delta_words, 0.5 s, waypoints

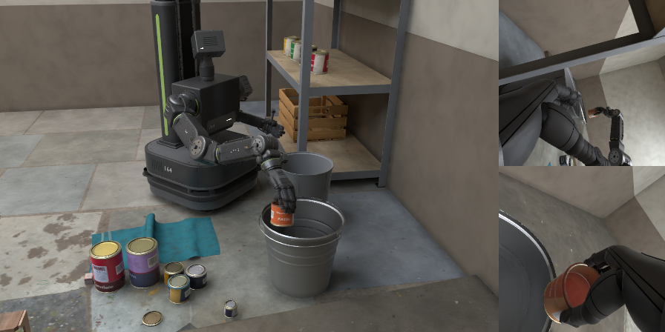R 104 704 1262, -3 98 -22, 55 -16 -82, 63, tips 13 4 105, 18 79 106, 3 80 105, -11 78 102, -23 77 91. L 106 724 2074, -44 -44 -79, -80 -21 56, 81, tips 13 10 103, 18 -89 104, 3 -89 105, -11 -90 102, -24 -88 86. Camera 1047, 0 41 91, 100 0 0

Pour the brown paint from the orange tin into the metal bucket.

R right 10 up 1 away 7 tipnear 3 ccw 2 tipleft 2 close 14t501528496i499484502m501490500r500500500l500501500 L up 1 tipaway 0t500500500i500500500
